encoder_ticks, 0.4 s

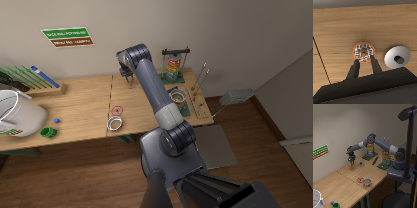R joints -9 68 47 0 65 10, 670 97 871, 0 0 -100, -1 -100 0, 34. Torso joints 547. Base. Head -23 61. Camera 3 129 1555, 45 -19 -87, -38 -92 0
1945,2822,2587,2048,2784,2158,34,547,0,0,2048,1791,2738

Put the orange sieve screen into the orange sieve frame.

1944,2833,2577,2048,2784,2160,34,547,0,0,2048,1791,2738
